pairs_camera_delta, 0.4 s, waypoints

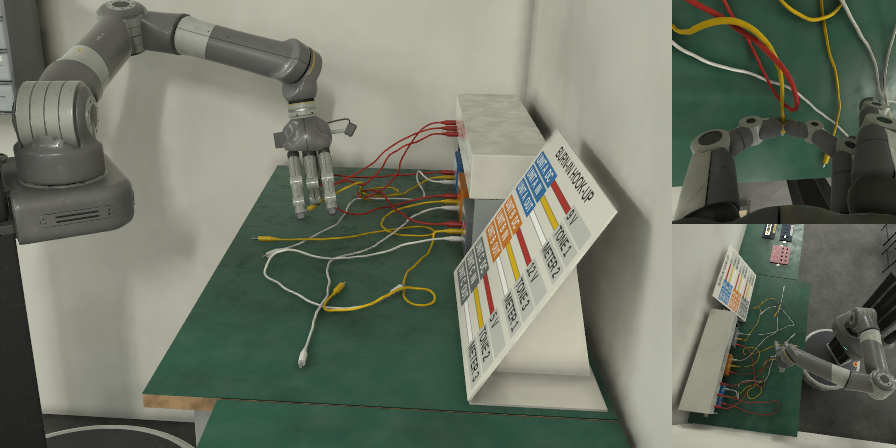R -40 -43 1595, 14 98 16, 2 16 -99, 2, tips 0 -15 159, 30 105 172, 0 10 160, -30 104 172. Base. Camera 560, 0 -94 -35

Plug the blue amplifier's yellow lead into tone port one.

position x=+2 y=-5 z=+0 grip=-2 thumb thumb_x=+0 thumb_y=+8 thumb_z=-5 index index_x=+0 index_y=-5 index_z=+2 middle middle_x=+0 middle_y=-12 middle_z=-7 ring ring_x=+0 ring_y=-7 ring_z=+4
